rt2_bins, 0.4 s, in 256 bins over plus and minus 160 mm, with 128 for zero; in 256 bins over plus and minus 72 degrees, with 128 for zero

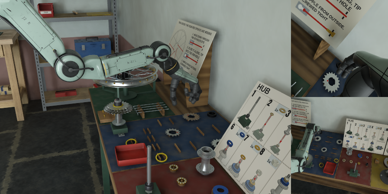R 750 132 93, 0 0 -100, 98 19 0, 63, tips 19 15 149, 31 97 150, 8 97 150, -13 48 80. Base. Camera 402 -979 586, 15 91 -38, 99 -16 -1

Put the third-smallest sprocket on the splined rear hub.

0 157 132 106 128 129 124 113 128 128 128 128 128 128 128 128 128 128 128 128 128 128 128
